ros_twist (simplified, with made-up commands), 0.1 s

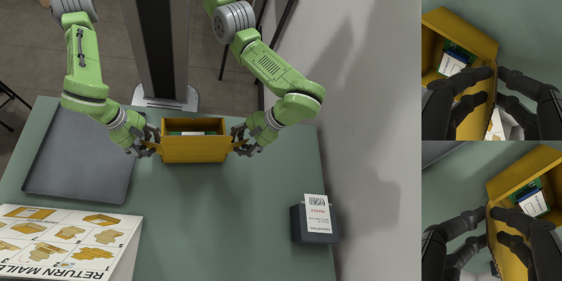R 562 96 149, 2 39 -92, -89 42 16, 1, tips 18 -11 145, 18 6 143, -18 13 146, -18 -5 143. L 529 360 149, 9 -39 -92, 79 59 -17, 2, tips 18 11 145, 18 -7 143, -18 -12 145, -18 7 144. Base. Camera 825 229 808, -41 6 -91, -7 99 10

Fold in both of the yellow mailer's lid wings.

right_twist: {linear: {x: -0.016, y: 0.012, z: -0.001}, angular: {x: 0.11, y: 0.09, z: -0.69}}
right_gripper: {position: 0.005}
right_thumb: {thumb_x: -0.001, thumb_y: -0.014, thumb_z: 0.016}
right_index: {index_x: 0.000, index_y: 0.015, index_z: 0.007}
right_middle: {middle_x: 0.000, middle_y: 0.020, middle_z: 0.008}
right_ring: {ring_x: 0.000, ring_y: 0.000, ring_z: 0.000}
left_twist: {linear: {x: -0.010, y: -0.003, z: 0.007}, angular: {x: -0.11, y: 0.04, z: 0.69}}
left_gripper: {position: 0.007}
left_thumb: {thumb_x: -0.011, thumb_y: 0.015, thumb_z: 0.014}
left_index: {index_x: 0.000, index_y: -0.010, index_z: 0.007}
left_middle: {middle_x: 0.000, middle_y: -0.010, middle_z: 0.005}
left_ring: {ring_x: 0.000, ring_y: 0.000, ring_z: 0.000}
cmd_vel: {linear: {x: 0.000, y: 0.000}, angular: {z: 0.00}}
